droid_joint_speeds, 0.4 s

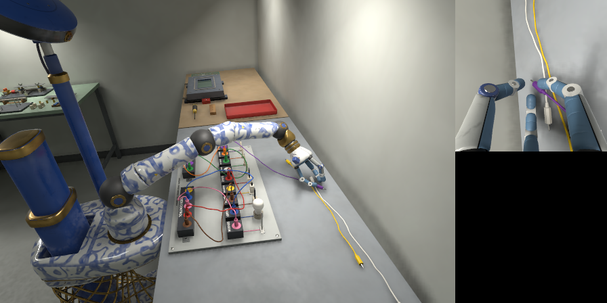R joints -18 66 0 36 -52 66 -93, 796 54 36, 48 -60 -64, -41 50 -77, 25, tips 0 -21 146, 18 10 146, -18 10 146. Torso joints 432. Base. Camera 413 -753 702, 4 85 -52, 99 -9 -7

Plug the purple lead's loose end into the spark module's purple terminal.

[0.00, 0.07, -0.02, 0.01, -0.01, -0.06, 0.07, 0.82, 0.000, 0.000, 0.000, 0.000, 0.000, 0.000, 0.000, 0.000, 0.000, 0.000, 0.000, 0.000, 0.000]
